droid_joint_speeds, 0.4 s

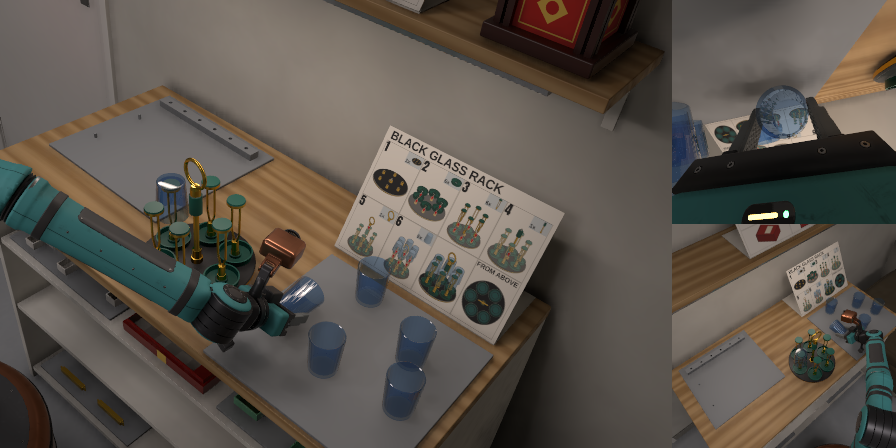R joints 72 12 107 69 49 -101, 444 -681 39, 80 -20 -56, 25 97 0, 61. Base. Camera -449 -1083 1064, 73 27 -63, 43 -90 11

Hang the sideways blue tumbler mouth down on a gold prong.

[-0.01, -0.02, -0.10, -0.22, 0.06, 0.20, 0.54, 0.000, 0.000, 0.000]
